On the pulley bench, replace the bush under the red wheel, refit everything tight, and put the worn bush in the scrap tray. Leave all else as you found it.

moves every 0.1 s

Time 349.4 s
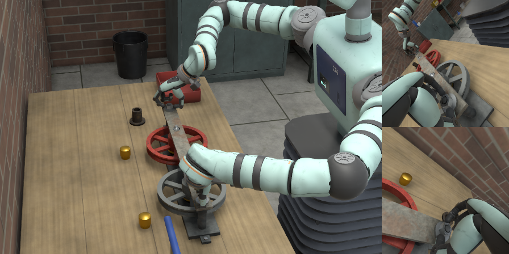C532 R480717619500600500403500525015t514521590i515559591m505537556e522665686 L502717511500600499507499400015t514480590i514441591m506463556e570665467

R502498501500445500500i499501500m500500505 L502498500500445501500m499500505e531482483
R501498501500446500500m500500504 L501499500500446501500m499501504
R500499501499448500500i500499500m500499504e517493520 L501499501501449501500m500501504
R499499501499451500500 L501499501501452500500
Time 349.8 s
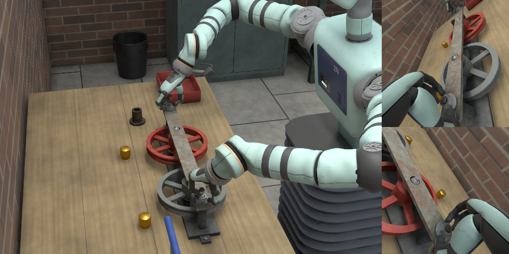C532 R480717620500600501420501439016t514520590i514560592m505537561e531665699 L503717511501600499582499443016t514481590i514441592m505464561e582656461

R499499501499452500500 L501499501501453500500
R499498501499452500500 L501498501500452501500
R500498500499449500500 L501498500500449501500
R501498500500446500500 L500498500500445501500
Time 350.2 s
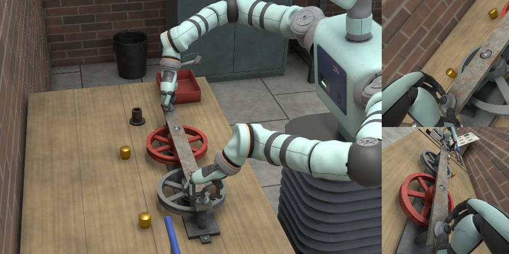C532 R480717620500600501483501401015t514520590i514559591m505536562e531667698 L503717511501600501599499514016t514481590i514441592m506464562e579654462

R501498500500445500500 L499498500499444500500
R501499499500444499500 L500498500499444500500
R501499499500444500500 L501498500499444500500e457489532
R502498499500447500500 L501498500499447500500
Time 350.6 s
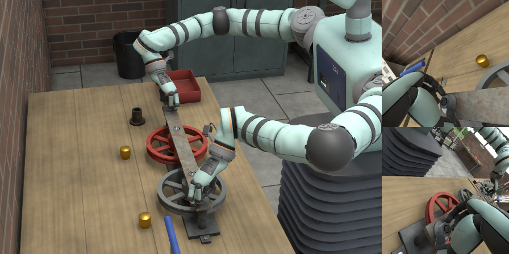C532 R479717620500600499561499421015t514520590i514559591m505536562e521672684 L502717511499600501556499583016t514481590i514441592m506464562e563652472

R502497500501465500500 L501497500498466499500
L502497500498487499500
R502498500501497501500
L502498500
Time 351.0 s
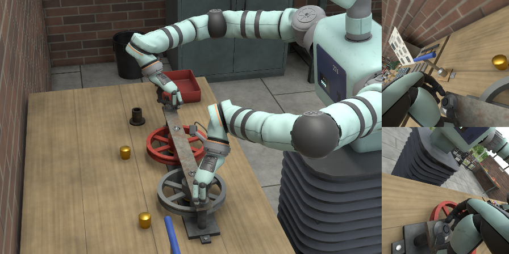C532 R480717620500600499577500436015t514520590i514559591m505536562e517671676 L503717511500600500538501593016t514481590i514441592m506464562e557649479

hold
Rt500502501i500498500 Lt500498500i500502500
R501499500501501500500t501504501i500495500 Lt500495500i500505500
R502498500500502500500 L501499500500502500500
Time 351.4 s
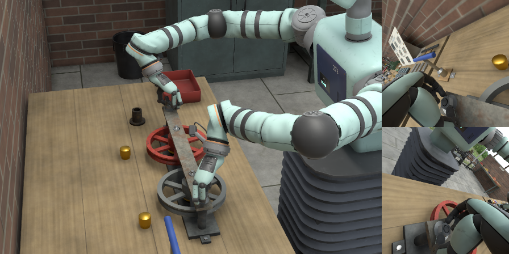C532 R479717620500600500576500435012t514522591i514556592m505536562e517671676 L502717511500600499538500593012t514478590i514443592m506464562e557649479

R502498500500504500500t501504500i501495500 L502499500500504500500i500505500
R502499500500507500500 L502498500500507500500
R501499500500515500500t500500499i501498499 L501498500500515500500t500501500i500501500
R501498500500524500500t501511495i502489494m500500498 L501499500501524500500t501493496i502509495m500500499
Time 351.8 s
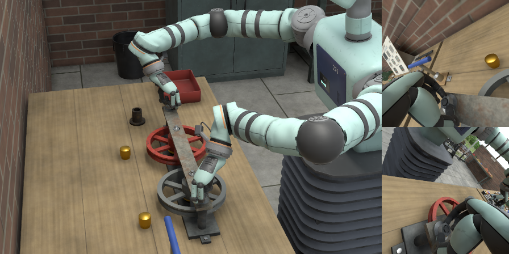C532 R479717620500600500564500423009t514524591i515553591m505536562e519672679 L502717511500600500554500584009t514477590i515446592m506464562e559650476

R502498500500537500500t503521488i504480487m500500497 L502499500501537500500t502482491i504519488m500500497
R502498500500549501500t504526484i505477482 L502499500501549500500t503474484i506525480
R502498500500554501500t503523486i505478484m500500497 L502498500500554501500t503475485i505523482m500500497
R502498500499555500500i505478485m500500497 L502498499500555501500i505524483m500500497
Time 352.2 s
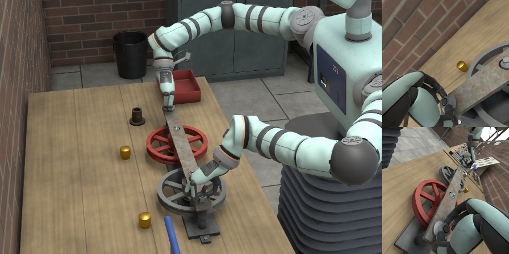C532 R479717620500600501496501400007t515525591i515552591m505536559e527670693 L503717512501600500596499527007t514474590i515447591m506464559e573655465

R502499500499554500500t502521488i504480487 L502499499500554500500t504477487i505523485
R502499500500551501500t501518490i504482489m500500497 L502499499501552500500t504480488i504521486m500500497
R502499500500549500500t500514492i503484491 L502499498501549500500t503484491i503518489
R503499499499549500500t500511494i502487493m500500497 L501499498501547501500t502488493i503515492m500500497
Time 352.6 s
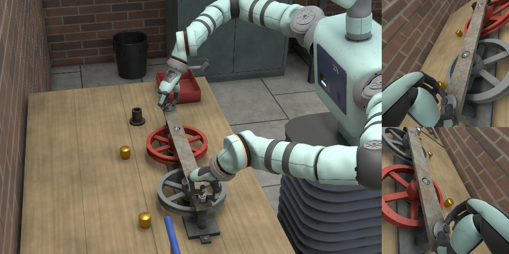C532 R479717620501600501428501431007t515526591i515553592m505536555e532663700 L503717511501600499588498452006t514474591i515447592m506463556e582654461

R502499499499550501500t500508496i502490496 L501499498500549501500t501493496i501511495e492517502
R502499500500553501500t500506497i501492496 L501499498501552500500t501496497i501508496m500500498
R501499500500555500500t500505497m500501499e476500470 L501499499501554500500t500497498i501507497m500499498
R501499499501555500500m500501499 L501499499501555500500
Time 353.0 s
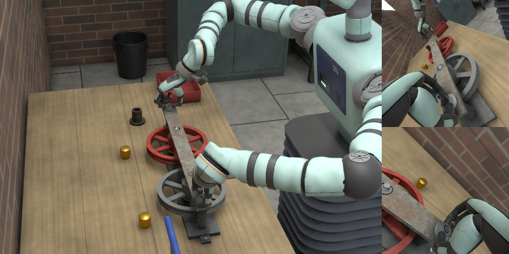C532 R479717620501600499400501504007t515525590i515553592m505537553e526664692 L502717511500600499528499404007t515474590i515446592m506463553e576662463

R501498500501555501500t500507497i502490495 L502498499501556499500t500494498i502510496
R502498500501556501500t501510496i503488494 L502498499501556499500t501492496i503513493
R502497499501545501500t501511495i503487493 L501498499500545500500t501491496i503514493
R501497499502523501500 L501498499500523500500
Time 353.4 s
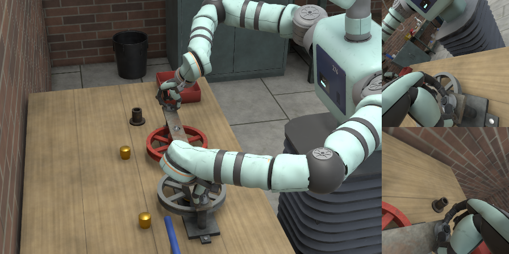C532 R479717620500600499424500565008t514525590i517552592m505537553e516659676 L502717511500600500462500408007t515474590i516446592m506462552e561667473

hold
Rt502510496i499489494 Lt501492496i500513493
Ri498490495 Lt502493497i500512494
Rt501505498i498494497 Lt501496498i500507497
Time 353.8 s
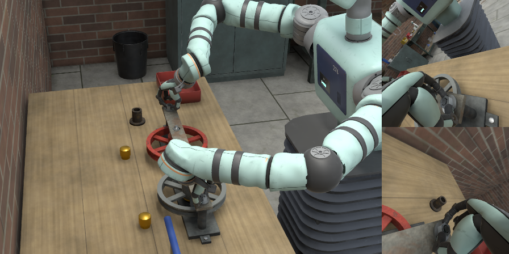C532 R479717620499600500428499569007t514525590i517552592m505537553e515658674 L503717511500600500456500410007t514474590i515447592m506462552e560667475

R501498499500499499500t500501500i501499500 L501498499500499500500t500499500i502501500
R502498499500497499500t500499500i502500500 L501499499500497500500t500501500i502499500
R502498499500495500500t500498500i502501500 L501499499500495499500t500502500i501499500
R501498499500489501500t499497500i501502499 L502499500500489499500t500503500i501499499
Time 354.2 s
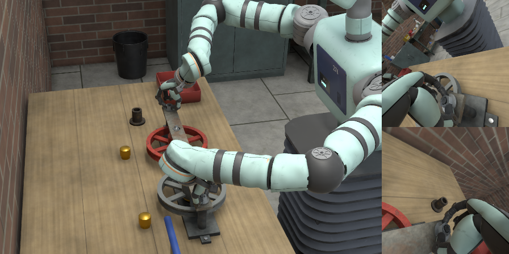C532 R479717619500600500424500565010t514524590i519554592m505537553e516659675 L502717511500600500462500408009t514475590i517444593m506462552e561667474

R501498500500481500500t499497499i501502499 L502499500500481500500t499503500i500498499
R502499500500470500500t499496500i499506499m500499503 L502498500500469500500t499504500i499495499m500501503e521496484
R502499500500457500500t500497500i497506500m500500505 L502498500500456500500t500504500i499495499m500501506
R502499501500448500500i497504500m500500505 L502498500500448500500i498497500m500502506
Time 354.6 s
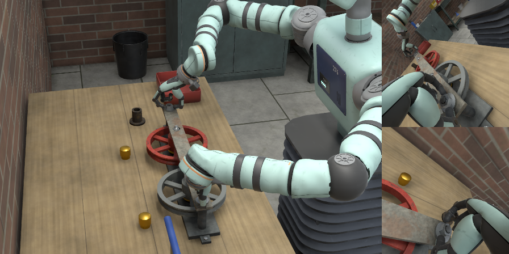C532 R479717619501600501401500517016t513520590i517559591m505537556e521664685 L503717511500600499515499401015t514479590i516440592m506464556e570665467

R501499502500445500500m500500505 L501498501500445500500i498500500m500500506
R501498501499446500500i498500500m500500505 L501499501500446500500t500501501m500500504
R501499501499448500500 L501499501501449501500m500499503
R500499501499451500500 L501499501501452501500
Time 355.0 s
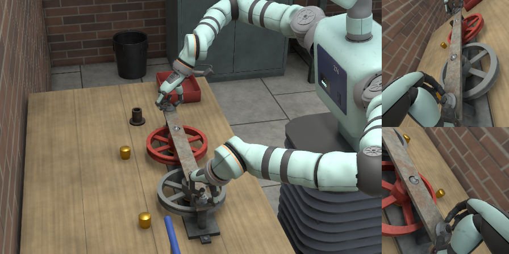C532 R480717620500600502419501441017t513519590i515560591m505537562e531664698 L503717511501600499581499441016t514481591i514440592m506464561e582658461

R499499501499452500500i499499500 L501499501501453500500
R500498500499452499500 L501499501500452500500m500500501
R500498500499450499500 L500498500500449501500
R500499500499446500500 L499498500500445501500e472502513
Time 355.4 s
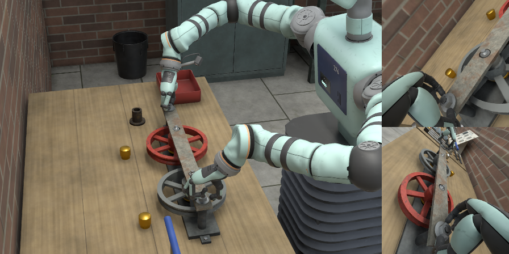C532 R479717620500600501481501402017t513519590i514559591m505537562e531666698 L503717511501600501599499512016t514481591i514441592m506464562e580656462

R500499500499444500500 L499499500499444501500
R501498499500444500500 L500499500499444500500
R502498499500445500500 L501499500499444500500e457492530
R502498500500446500500 L501498500499446500500
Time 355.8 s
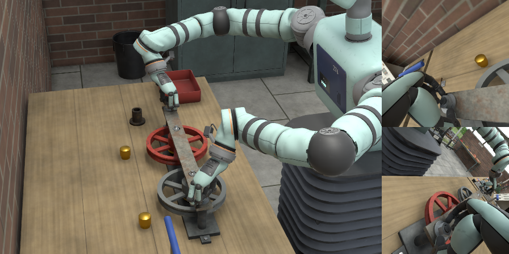C532 R479717620500600499560499420017t513519590i514559591m505537562e521672684 L503718511499600501558499582016t514481591i514441592m506464562e564654472

R502498500501463501500 L501497500498463500500
R502498499501485501500 L502497500499485499500
hold
R502498500 L502498500
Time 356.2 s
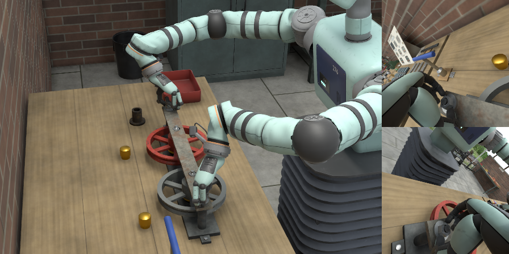C532 R479717619500600499577500436017t513519590i514559591m505537562e517672676 L503717511500600500537500593016t514481591i514441592m506464562e557651478

hold
hold
hold
R501498500500501500500t501504500i500496500 L501498500500501500500t500495500i500505500
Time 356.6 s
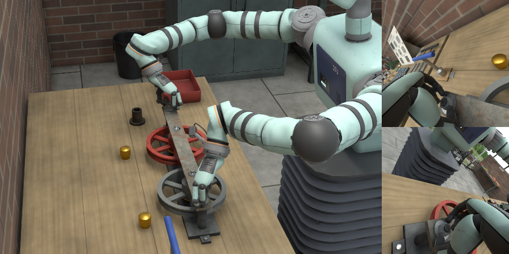C532 R479717619500600500577500436016t513519590i514559591m505537562e517672676 L502717511500600500538500593016t514481591i514441592m506464562e557651478

R502498500500502500500t501505500i500495500 L502498500500502500500t501495500
R502498500500504500500 L502499500500504500500i501505500
R502498500500508500500i501496500 L501499500500507500500i501504500
R501499500500516500500t500502500 L501498500500516500500
